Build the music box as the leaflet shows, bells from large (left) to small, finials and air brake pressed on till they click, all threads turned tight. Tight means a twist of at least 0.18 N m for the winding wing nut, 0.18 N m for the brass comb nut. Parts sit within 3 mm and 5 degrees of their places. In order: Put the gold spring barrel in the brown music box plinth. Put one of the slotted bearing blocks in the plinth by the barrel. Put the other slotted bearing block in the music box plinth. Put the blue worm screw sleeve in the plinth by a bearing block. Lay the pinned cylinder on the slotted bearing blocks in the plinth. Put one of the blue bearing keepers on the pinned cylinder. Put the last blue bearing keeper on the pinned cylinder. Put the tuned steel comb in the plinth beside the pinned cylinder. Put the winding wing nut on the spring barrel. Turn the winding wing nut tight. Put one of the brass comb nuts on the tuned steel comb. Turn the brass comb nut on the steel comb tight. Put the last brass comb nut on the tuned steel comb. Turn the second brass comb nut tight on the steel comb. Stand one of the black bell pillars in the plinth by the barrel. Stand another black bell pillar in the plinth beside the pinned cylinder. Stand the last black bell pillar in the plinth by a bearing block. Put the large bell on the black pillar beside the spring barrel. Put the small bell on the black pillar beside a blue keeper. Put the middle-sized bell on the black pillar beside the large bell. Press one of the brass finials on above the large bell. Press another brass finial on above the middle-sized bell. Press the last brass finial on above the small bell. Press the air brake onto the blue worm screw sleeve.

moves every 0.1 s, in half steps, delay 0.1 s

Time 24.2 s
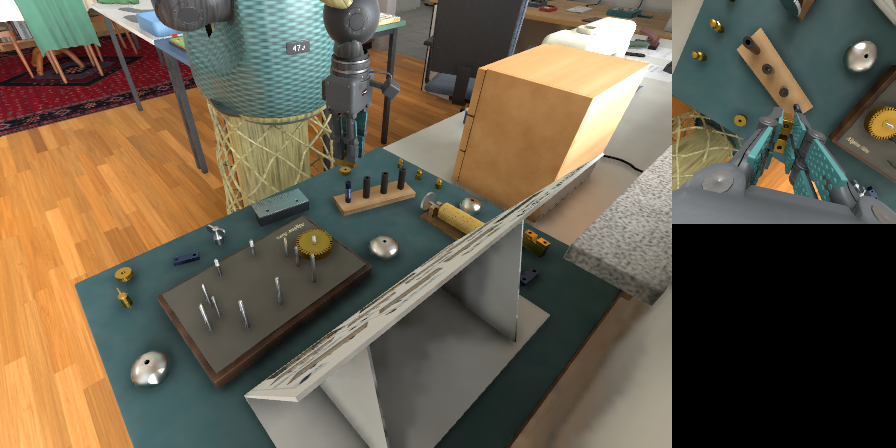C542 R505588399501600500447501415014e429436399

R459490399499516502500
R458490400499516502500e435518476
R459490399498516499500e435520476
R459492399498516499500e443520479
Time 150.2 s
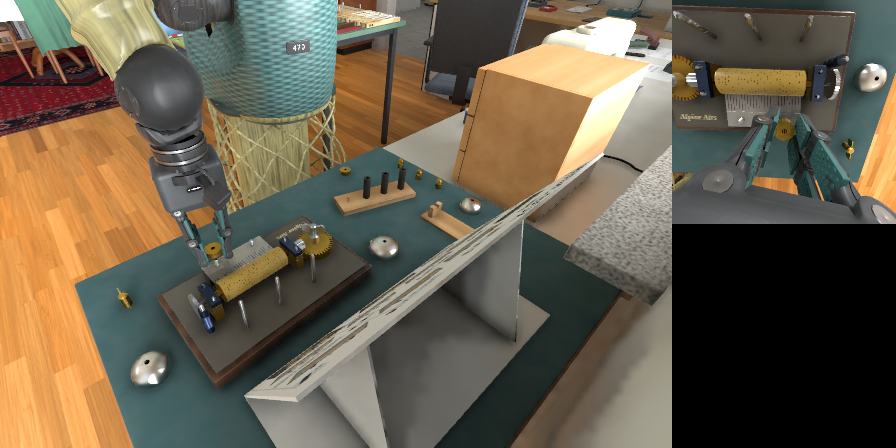C542 R454595344501600499412501453023e395443392

hold
hold
hold
R499500502
hold
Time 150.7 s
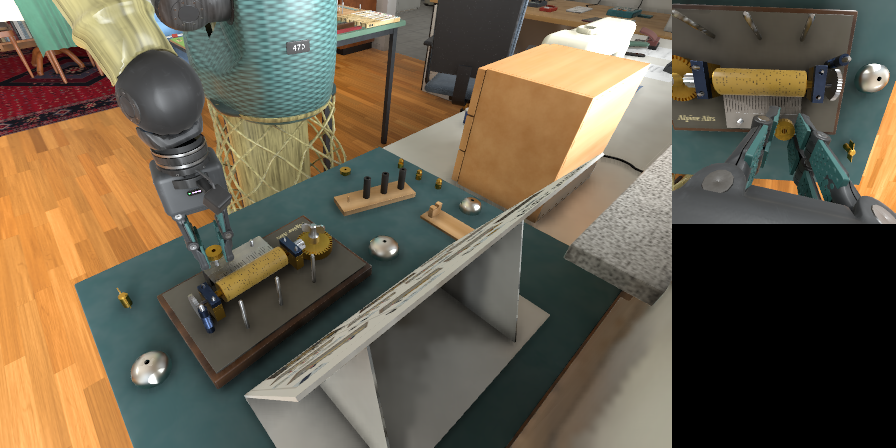C542 R454596344501600499411501453023e395443392

hold
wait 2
R500500500
R500504500
R500508500
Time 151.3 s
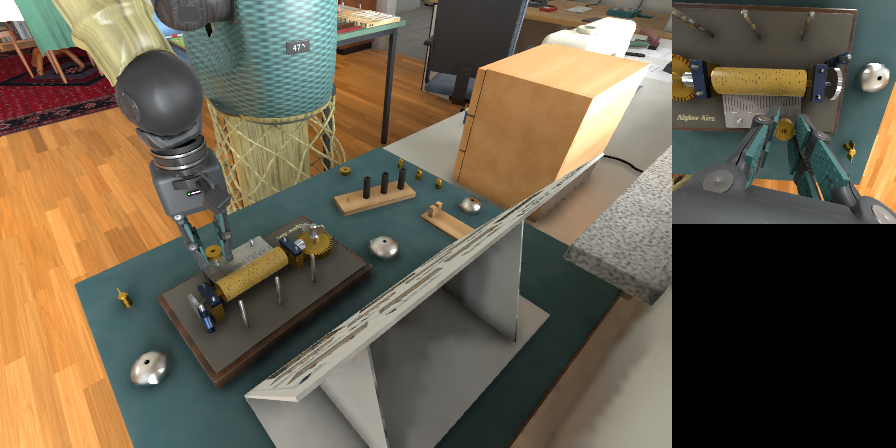C542 R454596344501600499411501453023e395443391

R500508500
R500508500
R500508500
R500510500
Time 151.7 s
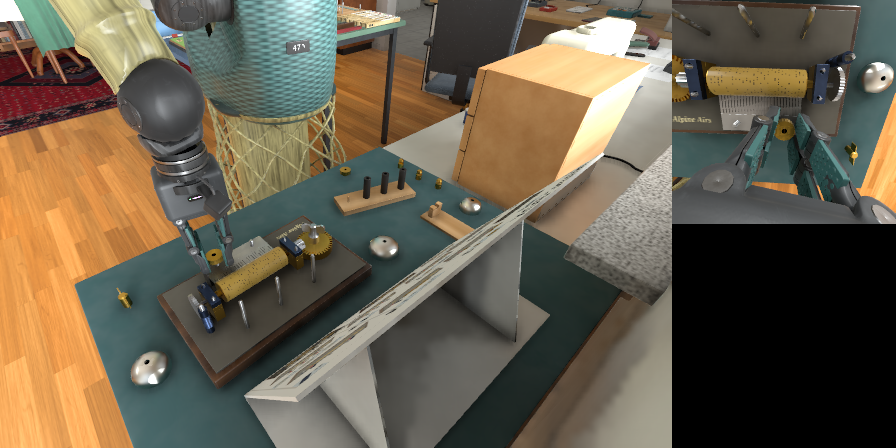C542 R454598344501600499411501453023e396444390

R500508500
R500504500
hold
hold
R500504500500546500500e534490505
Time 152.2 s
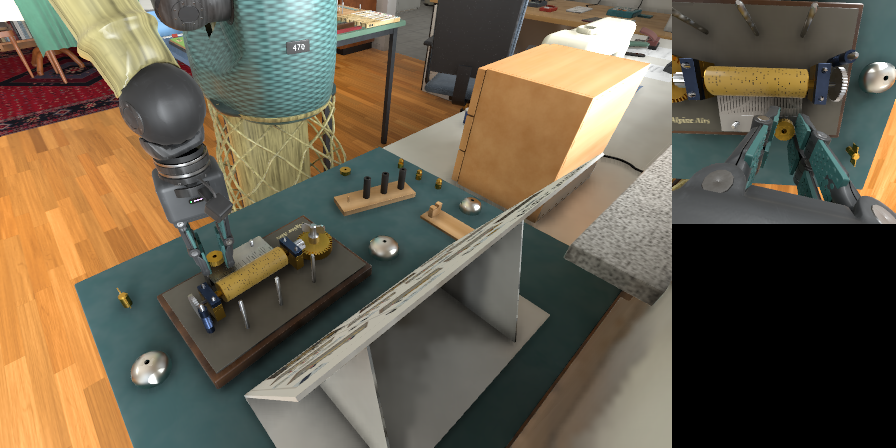C542 R454599344501600499409501458022e397444390

R500504500502592501500
R502504501502608501500
R500504500502608501500
R499504502502608501500e576482519
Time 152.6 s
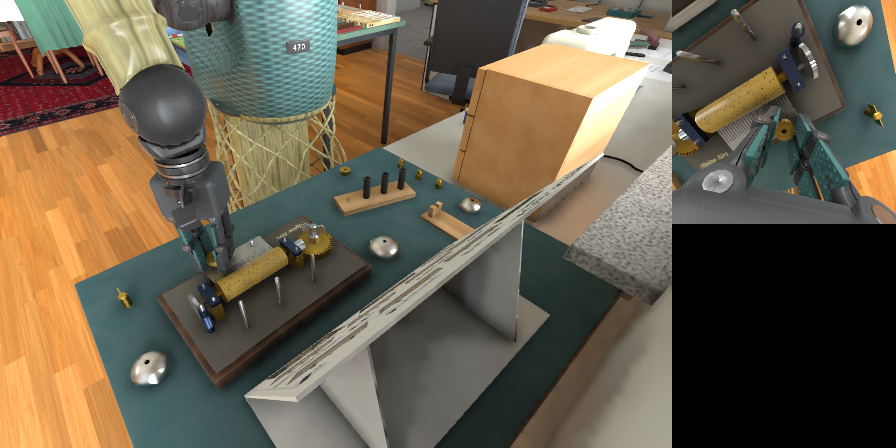C542 R454599344501600499407501536022e413439394

R499504502502608501500
R499504502500610500500
R500504503502608501500
R500504503502608501500e571496516
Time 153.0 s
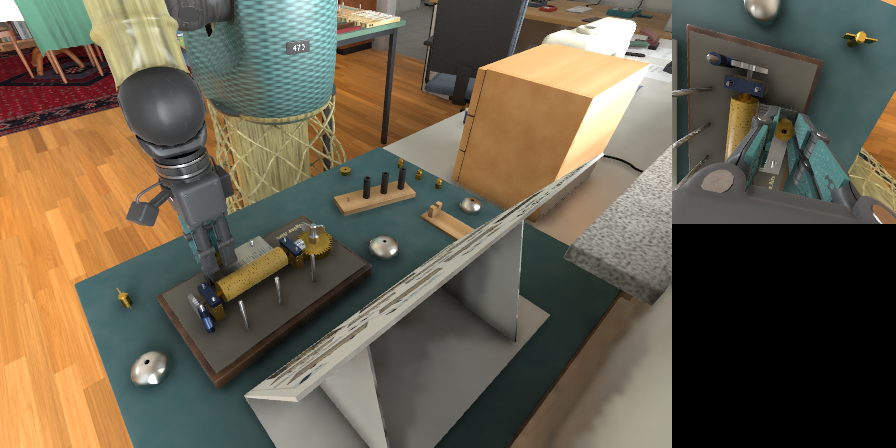C542 R454599344501600499453501588022e428436398

R500504503502610501500
R500504503503610500500
R500504503503608500500
R500504503503608500500e571508519
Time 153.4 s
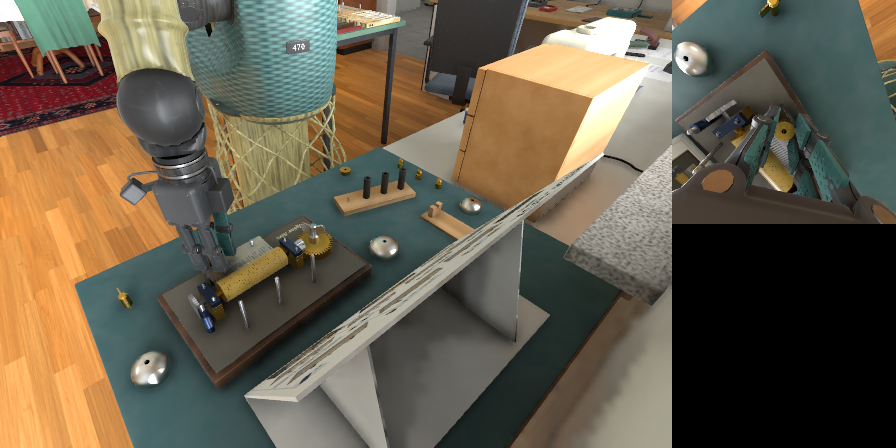C542 R454599344502600499533500594022e442436402

R500504503503600502500
R502504504503564502500e546508509
hold
R500504503501504498500
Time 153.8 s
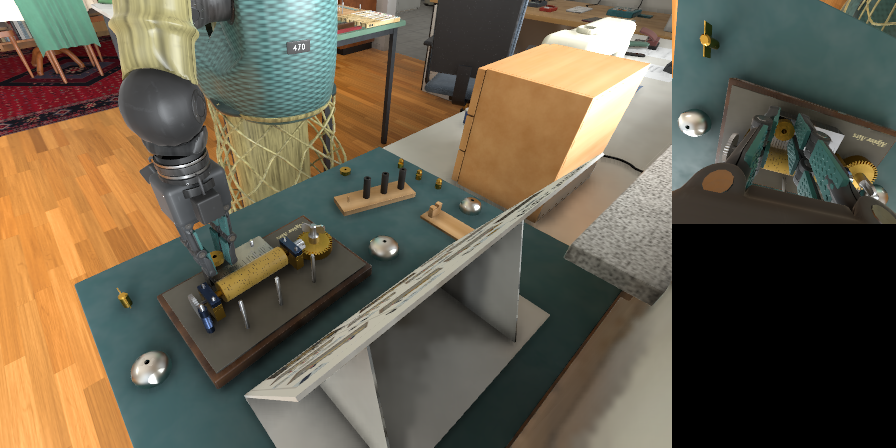C542 R454599344501600499573500569022e452437405

hold
hold
R500500500500500500500
hold
hold
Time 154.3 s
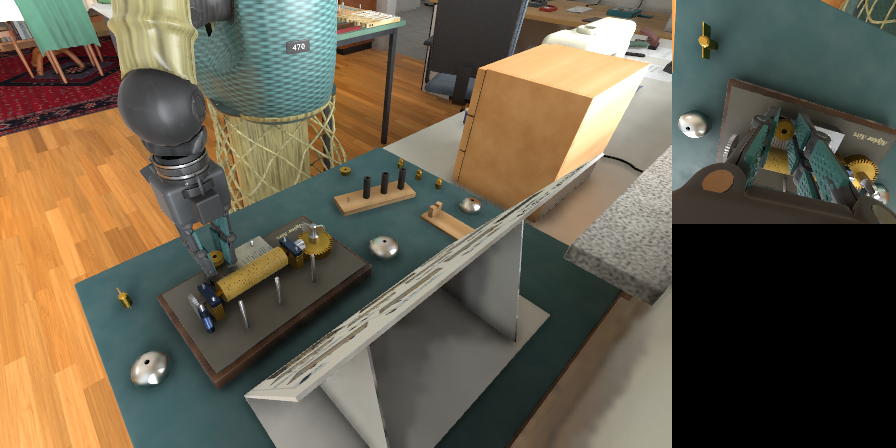C542 R454599344501600499573500568022e451437405

hold
R502502501500454500510
R502504504500408500509
R500504503500392500500
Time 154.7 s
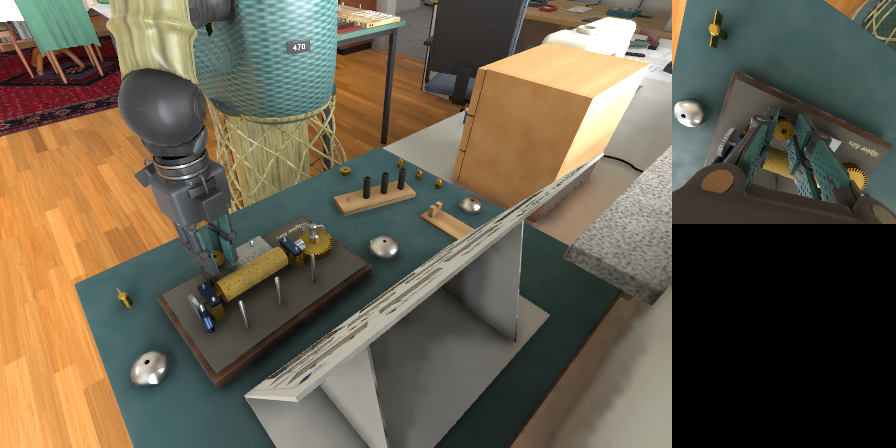C542 R454599344501600499546500589032e446436403

R499500502500390500500e427498477
R502498501500392500500
R500498500498392499500
R498500499497392500500e427506480
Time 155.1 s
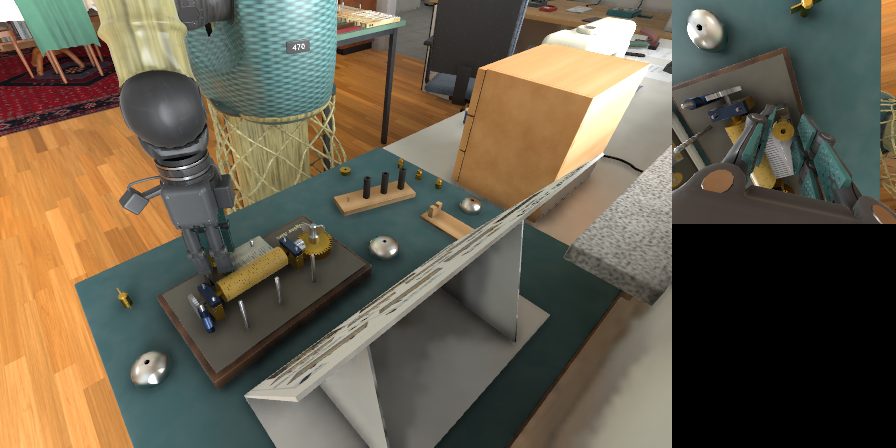C542 R454599344501600500464501593032e430436398

R499500502499392502500
R502498501500392500500
R500498500500392500500
R498500499500392500500e421520478
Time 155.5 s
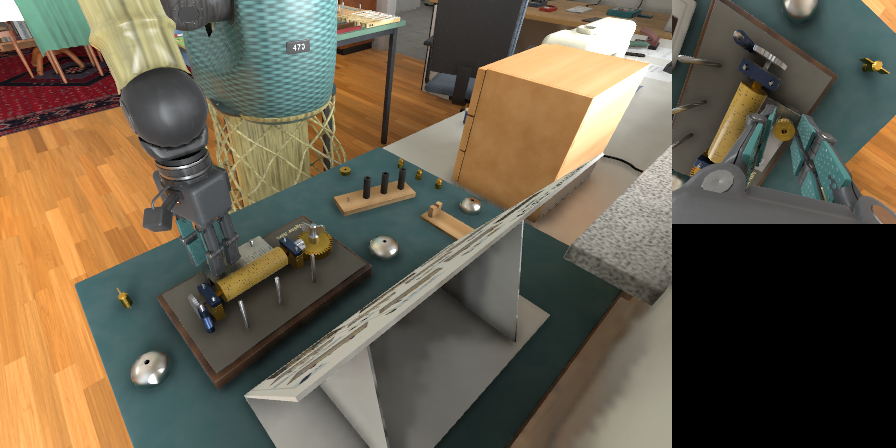C542 R454599344501600500407501535032e414438394

R500500500498392499500
R500500500498392499500e417530477
R502500501499392502500e417536477
R502500501499392502500
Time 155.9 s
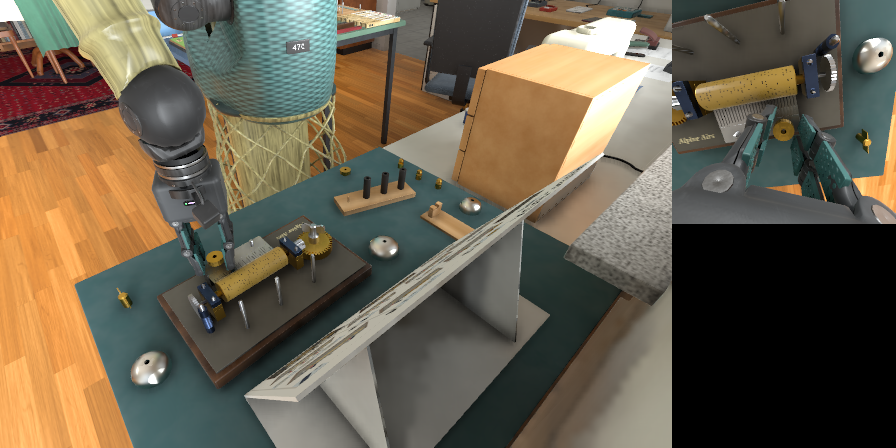C542 R454599344501600499416500445032e396445389

R500500500500392500500
R500500500500392500500e422546481
R500500500498392499500
R499500502500392500500e435548483
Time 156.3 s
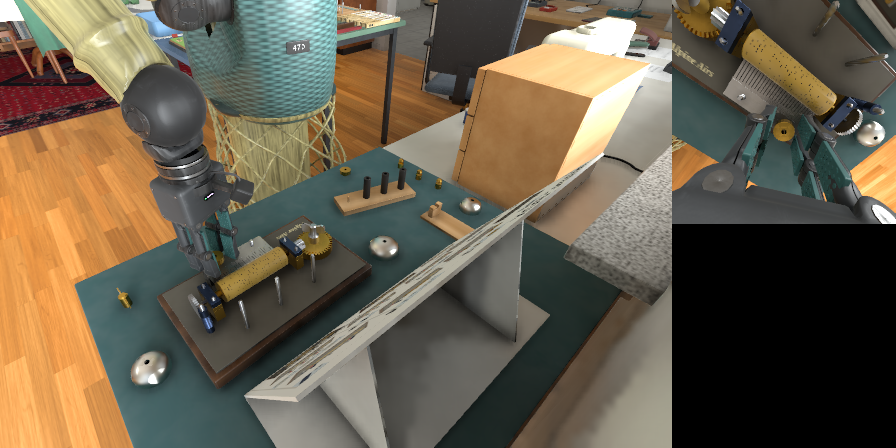C542 R454599344501600499474499403032e380455385

R500500503499392502500
R502500501498394499500e450546487
R502500501500396500500
R500500500500398500500e459542491
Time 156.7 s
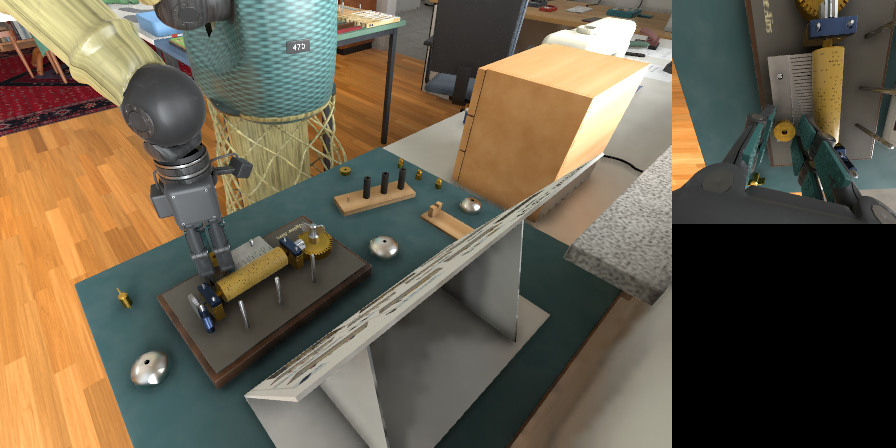C542 R454599344501600499561499421032e368465383

R502500501500396500500
R502500501500396500500e466538492
R502500501498396499500
R500500500498396499500e474532495
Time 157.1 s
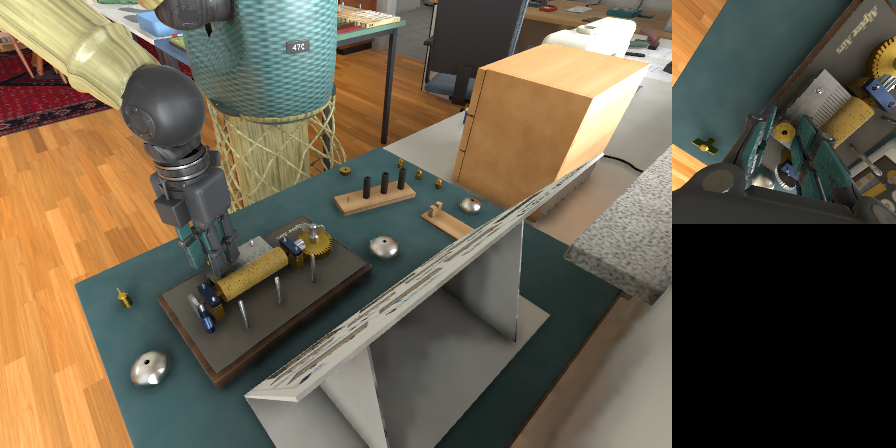C542 R454599344502600500598498479032e361473381

R499500502499396502500
R502500501499398502500e479530494
R503498502500396500500e459560491
R500500500500444500483
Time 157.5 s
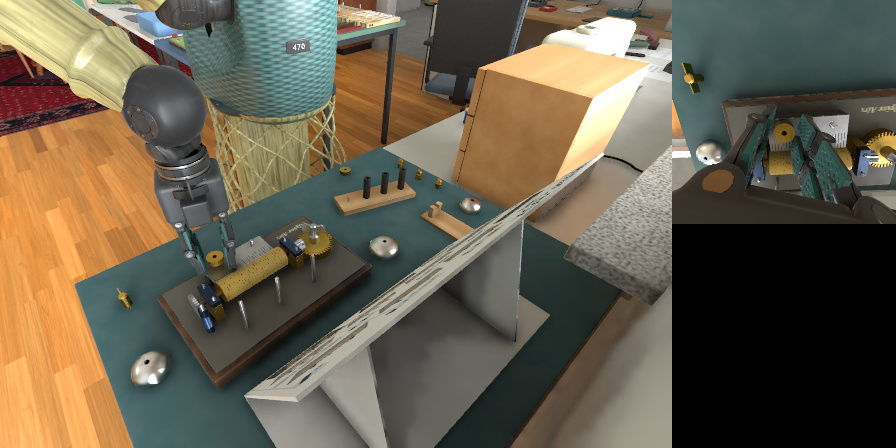C542 R454599345501600500580499559031e355482380

R498502499500530500500e526462505
R502498501500586500500
R500498500500604500500
R500498500500606500500
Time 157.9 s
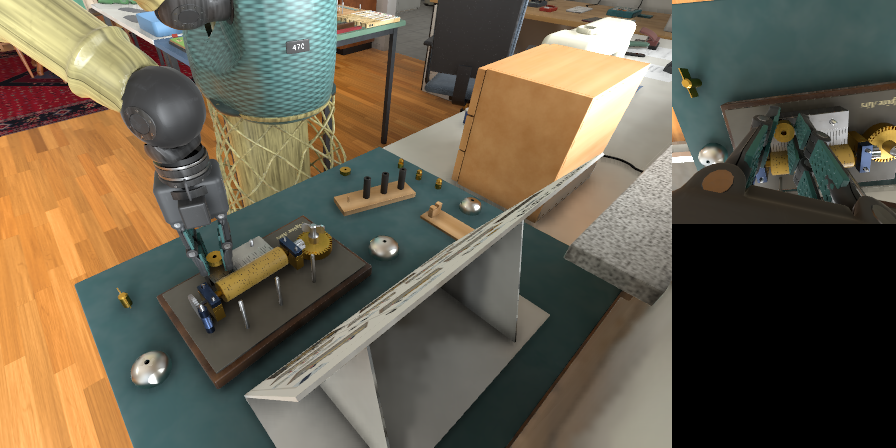C542 R454599344502600499600498503022e360474381

R499498502500606500500
R499498502502606501500e534460508
R499498502502604501500
R499498502502606501500e540460510
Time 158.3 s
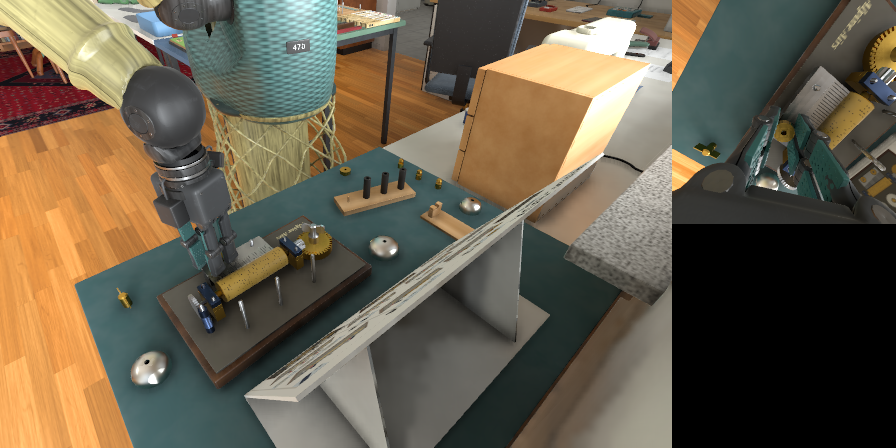C542 R454599344502600499578498438022e368465382

R499498502502608501500
R499498502502608501500e550454513
R499498502502608501500
R499498502502610501500e564452515
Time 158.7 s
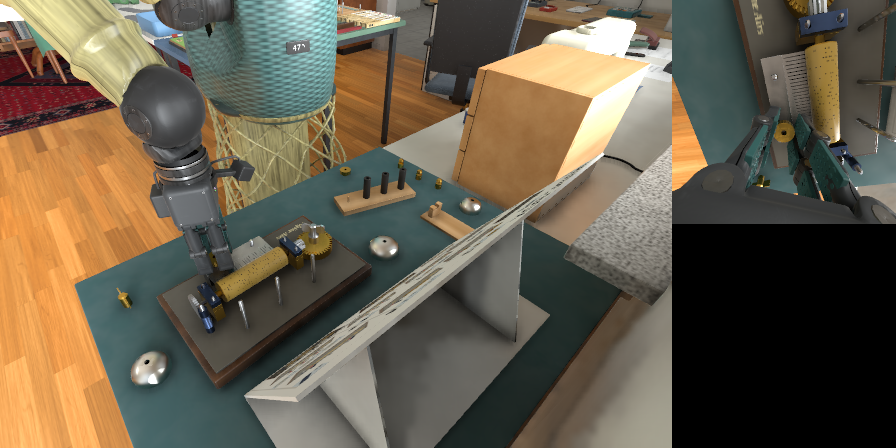C542 R454599344502600499497499400022e379456385

R499498502502610501500
R499498502502610501500
R499498502502610501500e574458518
R499498502503610500500
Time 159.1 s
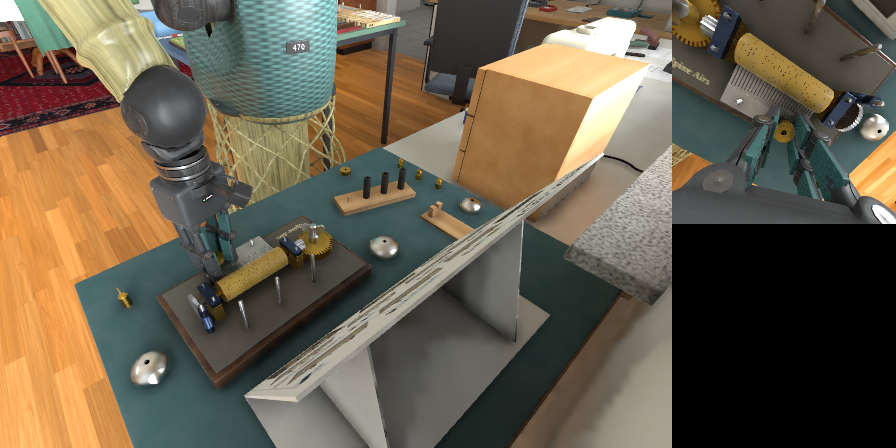C542 R454599344501600498423500436022e395446389

R499498502503610500500
R500498503503610500500
R500498503502610501500
R500498503502610501500e576480522
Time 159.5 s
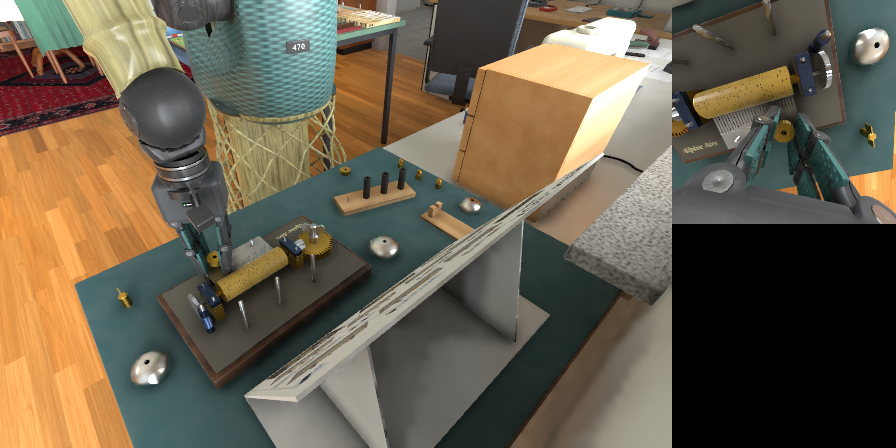C542 R454599344501600499401501515022e413439394

R500498503503608500500
R500498503503608500500
R500496503502610501500
R502496504502608501500
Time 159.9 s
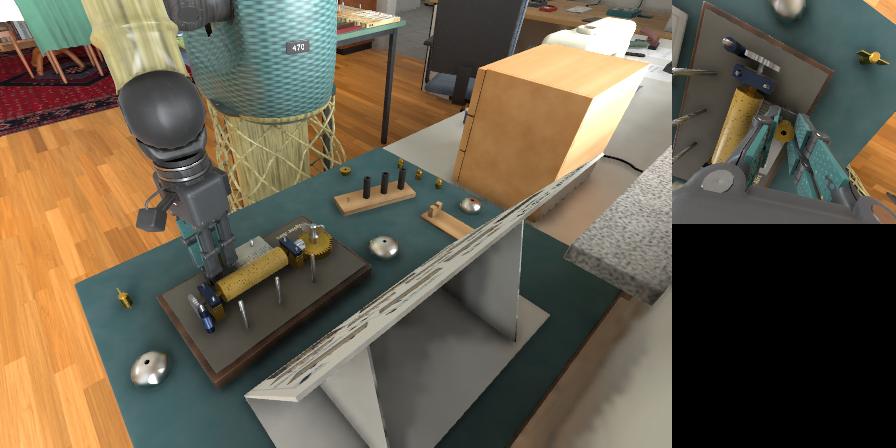C542 R454600344501600499445502583022e429436398

R502496504503608500500
R502496504503610500500e564498518
R503496502504610501500
R503496502504608501500
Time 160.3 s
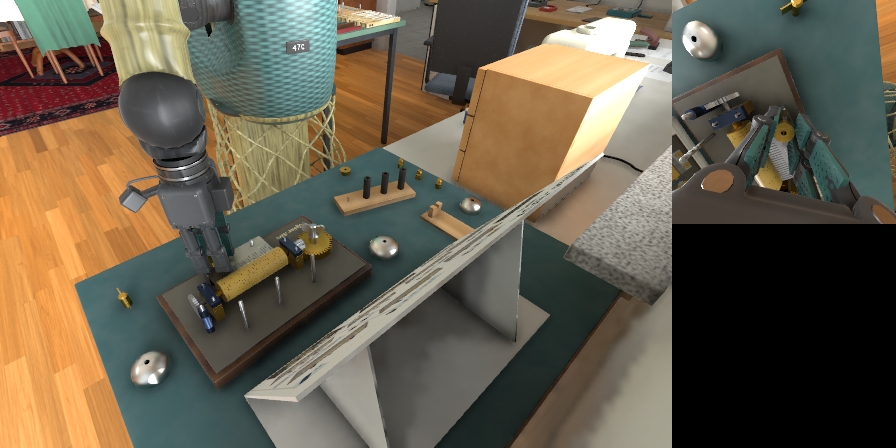C542 R453600344501600499515501599022e444436402

R503496502503608500500
R503496502503598500500
R503496502501556498500e530506510
R503496502501518498500
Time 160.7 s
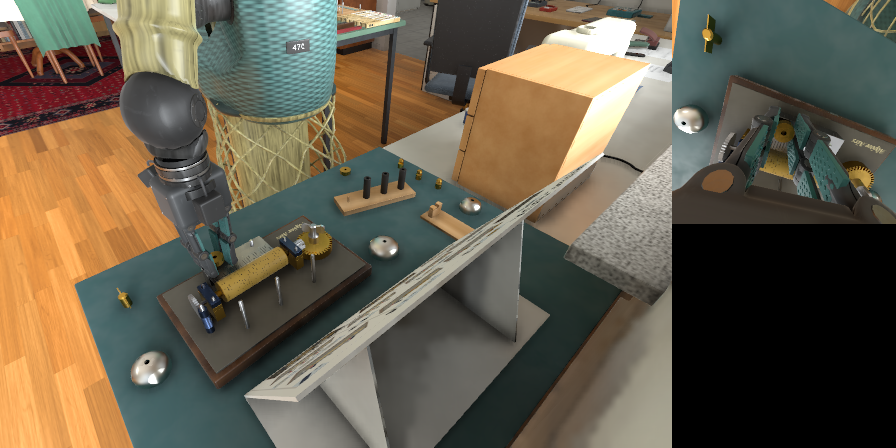C542 R453600344501600499573500569022e457438406

hold
hold
R503496502501452498510
R503496502500406500509
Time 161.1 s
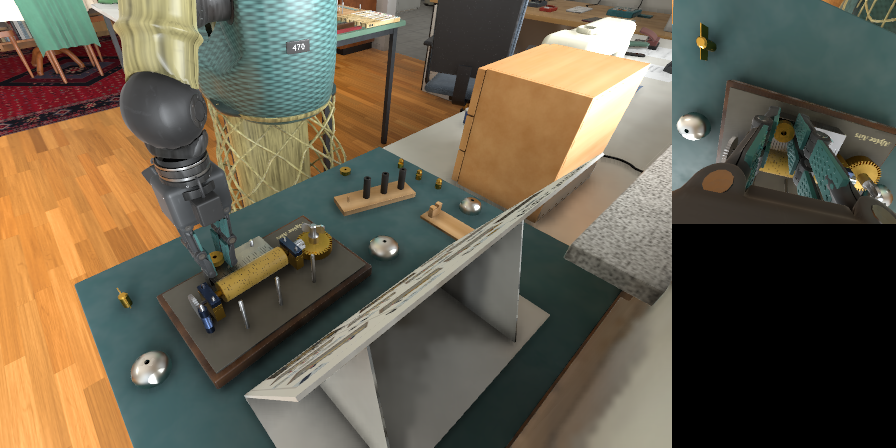C542 R453600344500600499564500577023e455438405

R500496503500388500500e421488478
R499498502500388500500
R500500500500390497500
R500500500500390500500
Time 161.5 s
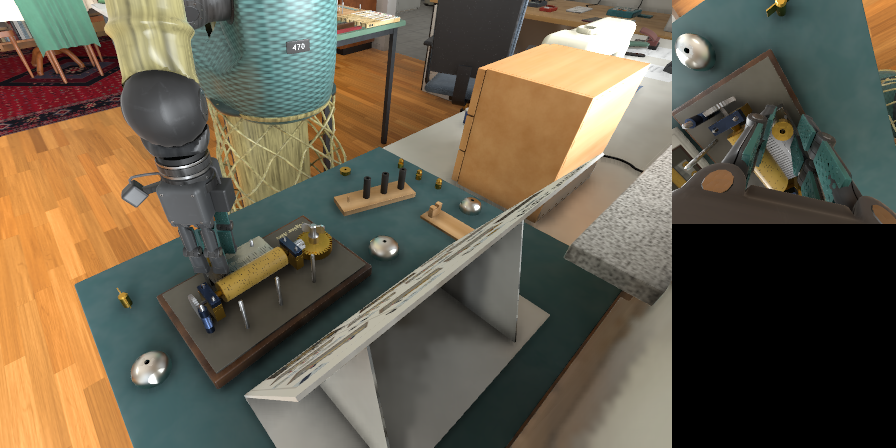C542 R454599344501600499484501599031e438436401

R500500500500392500500
R500498500500392500500e426506479
R500498500498392499500
R500500500498392499500
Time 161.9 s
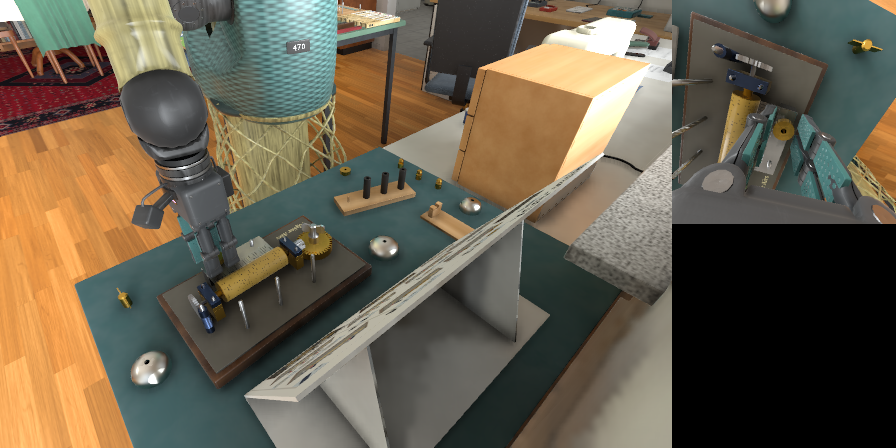C542 R454599344501600500416501554031e423437396

R500500500499392502500e424516478
R500500500499392502500
R500500500500392500500
R500500500500394500500
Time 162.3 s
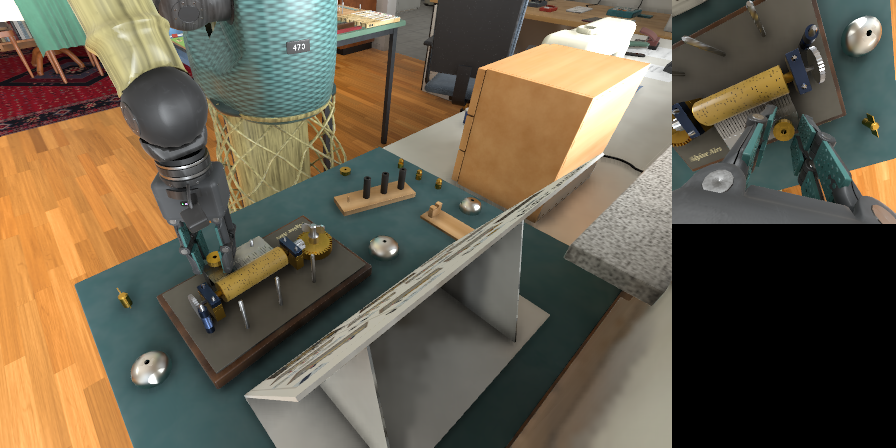C542 R454599344501600499404500474031e406441392

R502498501498392499500
R502498501498392499500e413538479
R499500502500392500500
R498502499499392502500
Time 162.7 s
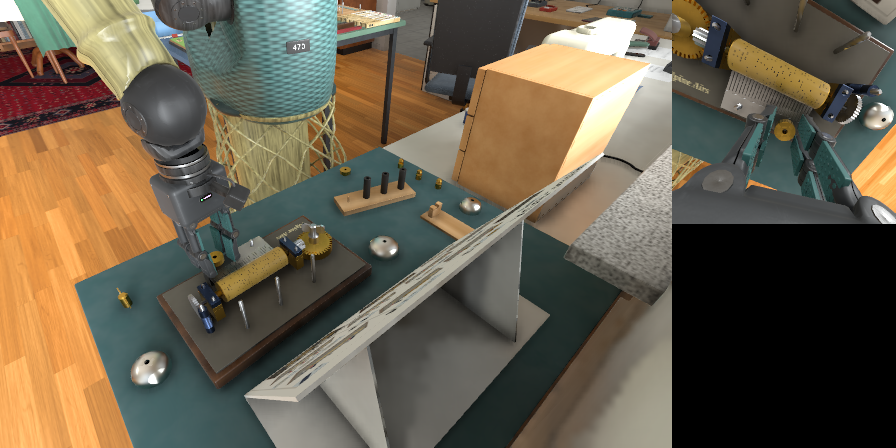C542 R454599344501600499455500411031e388449387

R501500498499392502500e428548483
R502498501500392500500
R499500502500392500500
R500500500500392500500e447544487
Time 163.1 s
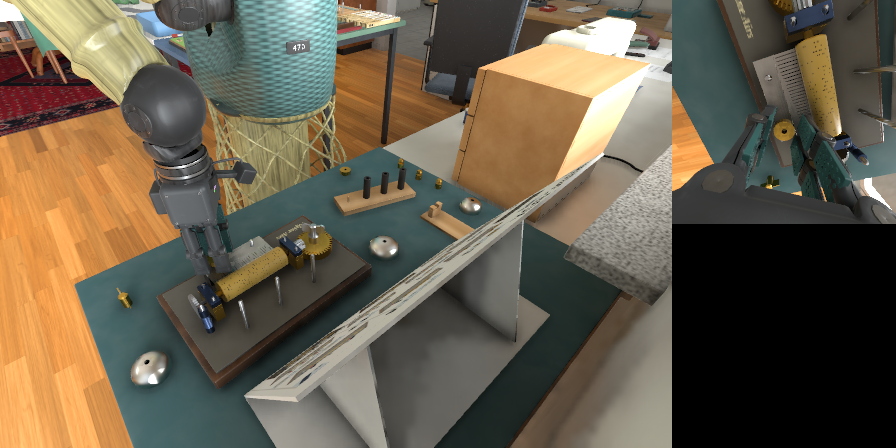C542 R453599344501600499536499407031e374460384

R503500502500392500500
R500500503498396499500e457542490
R500500500498396499500
R500500500500396500500e468538493
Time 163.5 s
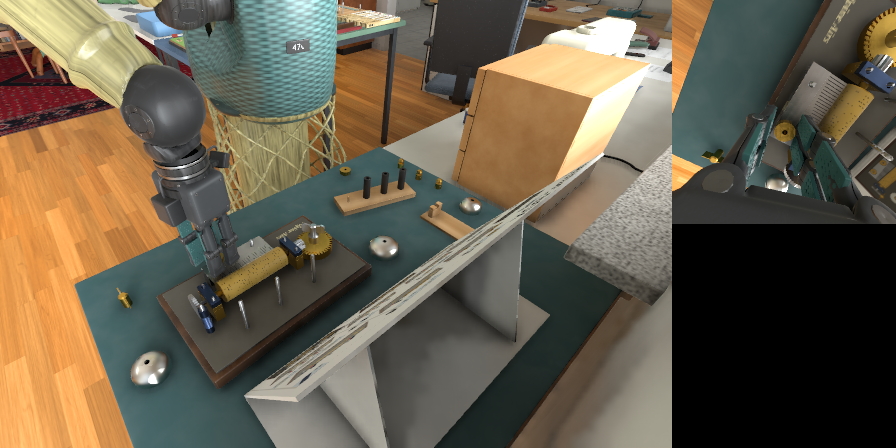C542 R454599344502600499592498462031e364469382

R502500501500396500500
R502498501500396500500e474532495
R502498501500396500500
R502502501498398499483e475536494
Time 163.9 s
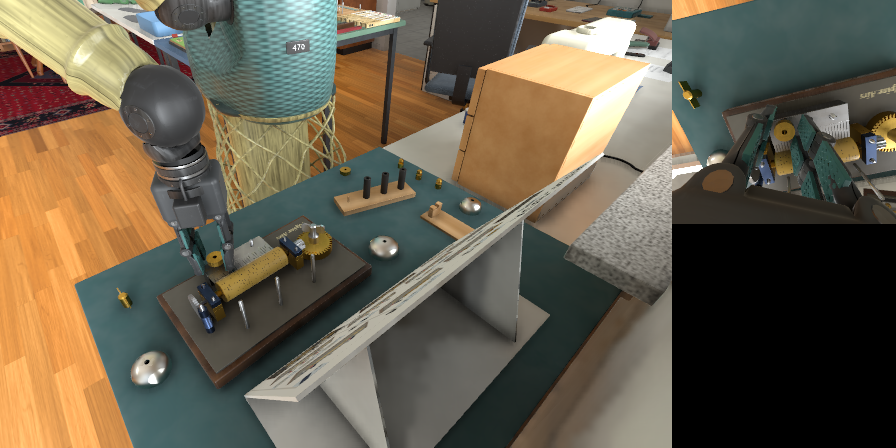C542 R454599344501600500592499539031e359476380

R500500500498452499500e475532496
R499498502500538500500e496508499
R499498502502590501500
R500498500500604500500e516474505
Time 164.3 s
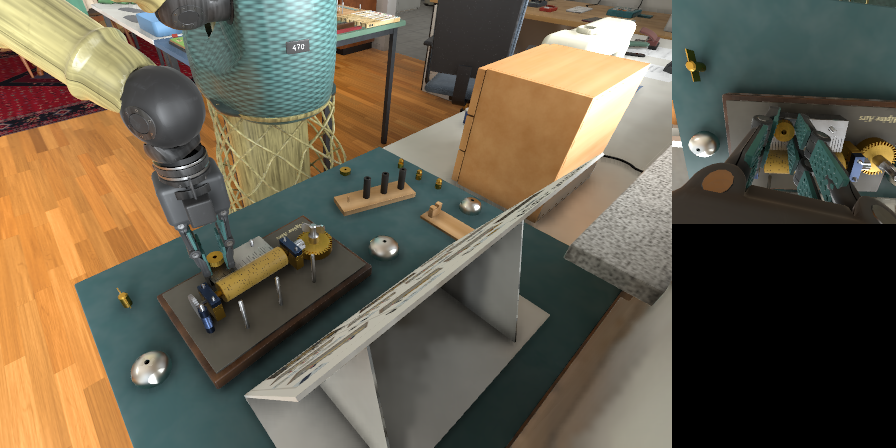C542 R454599344502600500598499521022e357478380

R500498500500606500500
R499498502502606501500e524470505
R499498502502606501500
R499498502500606500500e528466506
